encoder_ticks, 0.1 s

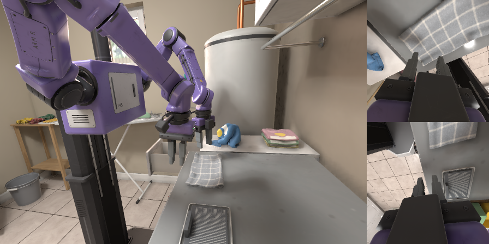R joints 142 33 29 127 -42 -59 -16, 376 -180 983, -9 0 -100, 100 -2 -9, 21. L joints 135 -3 29 108 -23 -40 21, 436 65 938, 0 0 -100, -66 -75 0, 45. Torso joints 806. Base. Camera 508 -629 1222, -22 94 -25, 98 21 -6
3668,2421,2373,3497,1568,1373,1864,21,3586,2018,2376,3279,1788,1589,2283,45,806,0,0,2048

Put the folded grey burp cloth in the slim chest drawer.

3668,2420,2373,3496,1568,1372,1864,21,3588,2018,2358,3279,1813,1598,2319,45,806,0,0,2048
